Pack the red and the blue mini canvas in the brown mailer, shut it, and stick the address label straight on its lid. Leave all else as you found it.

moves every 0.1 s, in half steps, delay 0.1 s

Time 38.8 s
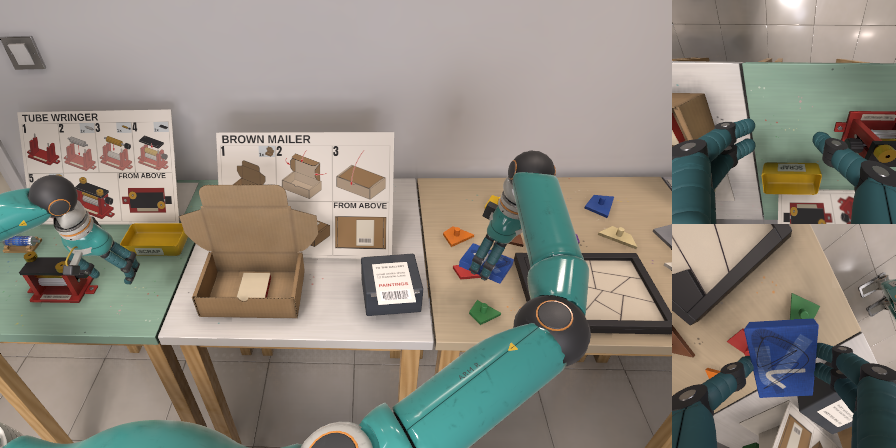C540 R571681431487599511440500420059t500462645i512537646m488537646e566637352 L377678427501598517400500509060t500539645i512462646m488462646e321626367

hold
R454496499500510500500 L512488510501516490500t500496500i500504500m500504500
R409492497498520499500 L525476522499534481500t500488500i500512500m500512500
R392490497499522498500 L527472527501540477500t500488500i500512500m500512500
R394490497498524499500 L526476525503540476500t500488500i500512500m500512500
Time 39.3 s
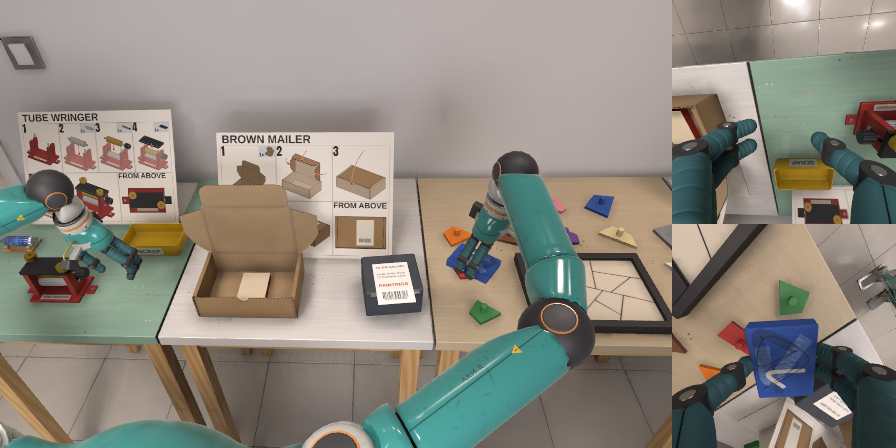C540 R561681431488599511434500425059t500462645i512537646m488537646e567636350 L380675429511598516403507521052t500535645i512466647m488466647e321626367

R393492495498524499500 L526476525505540476500t500498500i500501500m500501500
R393492495498522499500e487486515 L525474527507538477500t500493498i500505499m500505499
R395494495500522500500 L525474527509538476500t500498500i500502500m500502500
R393494495499524502500 L526476525511538476500t500494499i500505499m500505499
R393498495499524502500 L526476525514536475500t500499501i500502500m500502500
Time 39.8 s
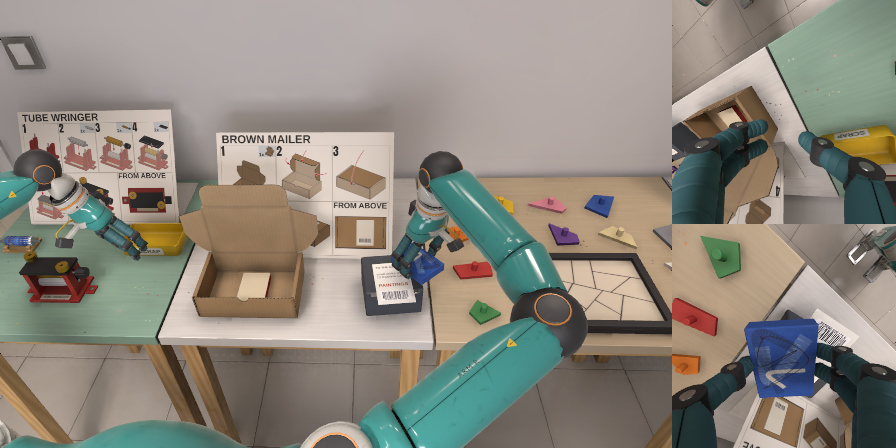C540 R532678429492599513419501441059t500462645i512537646m488537646e564634354 L388668436538592512421525556029t500523645i512476646m488476646e323629370

R395498495500522500500 L525478527514534475500t500498500i500502500m500502500
R394500497500522500500 L525478527516534476500t500492498i500506499m500506499
R396500500500524500500e456486547 L527478527518534474500t500499500i500501500m500501500
R395502502500524500500 L529478528519532472500t500495498i500504499m500504499
R393504503500522500500 L531478528521532473500t500504502i500499501m500499501
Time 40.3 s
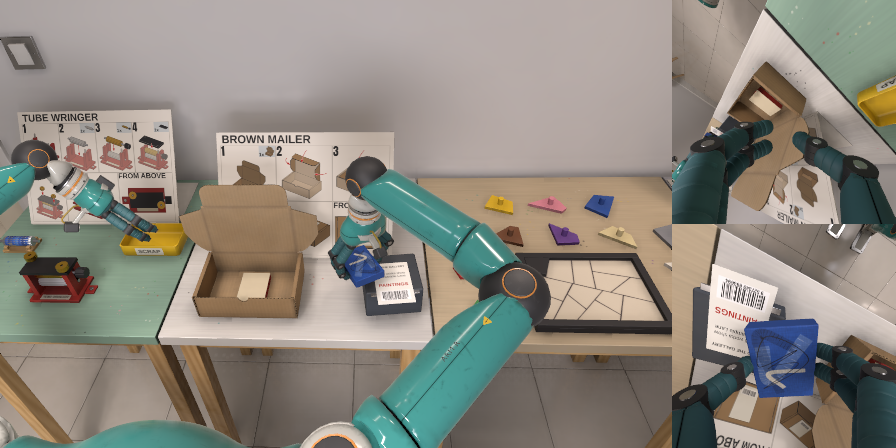C540 R502678428494599515408501460059t500462645i512537646m488537646e555632365 L397661443562578507452531582019t500517644i512481646m488481646e326633375

R393508507500522500500 L533478529523530473500t500504501
R395510510502524501500 L535476529525528474500i500498501
R395514514502524501500e422494550 L537478530525526472500
R399514517502522501500e417496546 L539480529525524472500
R397514523502522501500e409500544 L543478530528524471500
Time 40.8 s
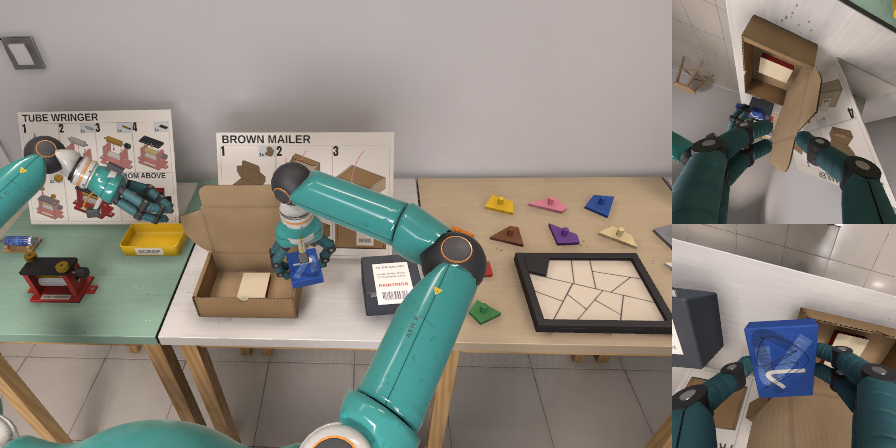C540 R473681430498599516402501481059t500462645i512537646m488537646e536631380 L406654450581559501484520597024t500521645i512480646m488480647e332639383

R400518526502524501500e407502537 L541480529527522473500
R401522531504524501500e400506532 L532486524519516479500
R411524532504520501500e406514526 L521492515512508487500
R446512521502512501500e442506512 L510494507506502494500
Re480498502 L504496501503500497500
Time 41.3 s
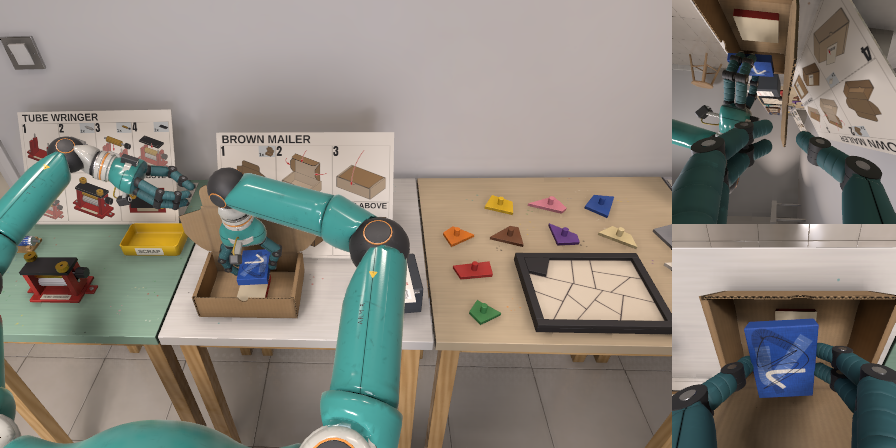C540 R446686438501599517400501502059t500462645i512537646m488537646e510632390 L416649457592540496504501600024t500521645i512480647m488480647e342645390

R500498500
L500500500500500500500
hold
R500500500
R500504500
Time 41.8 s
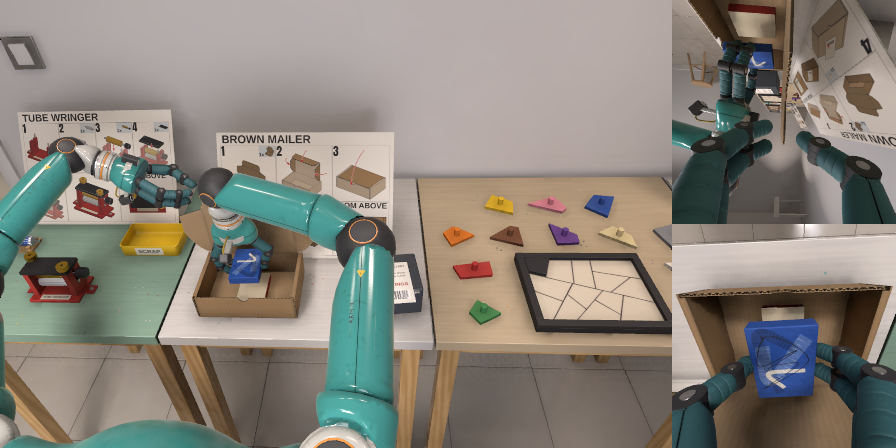C540 R443686439501599517400501504059t500462645i512537646m488537646e507632391 L416648457592539496504500600024t500521645i512480647m488480647e342645390

R500526500
R498550499500502500500
R498558499
R498550501
R500538500
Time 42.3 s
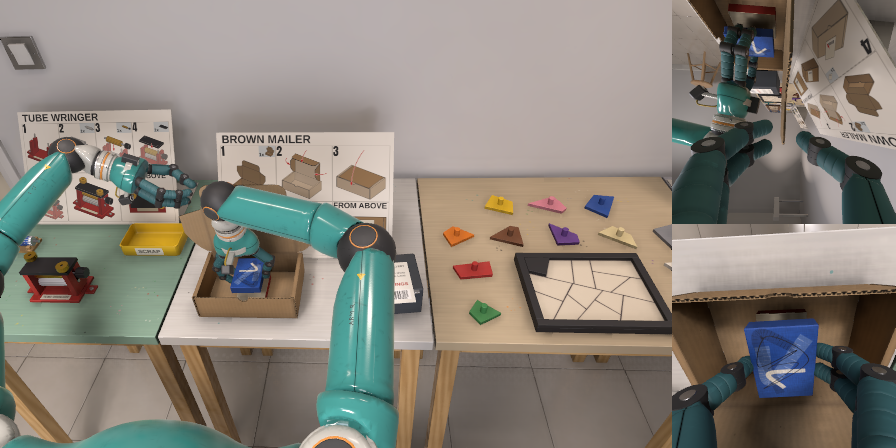C540 R443695439501599517400500505059t500462645i512537646m488537646e507637392 L417648457592539496504500600024t500521645i512480647m488480647e342645390

R500524500t500512498i500490499m500490499
R500512500t500504500i500497500m500497500
Rt500499500i500501500m500501500
Rt500498500i500502500m500502500
Rt500497500i500503500m500503500
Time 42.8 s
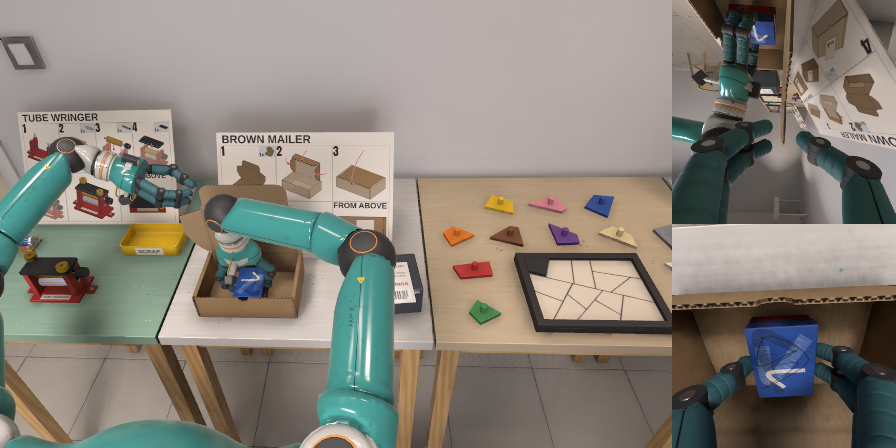C540 R443701439501599517400500505061t500460646i512538647m488538647e507640392 L417648457592539496504500600024t500521645i512480647m488480647e342645390

Rt500496500i500504500m500504500
Rt500494500i500506500m500506500
hold
hold
Ri500502500m500502500
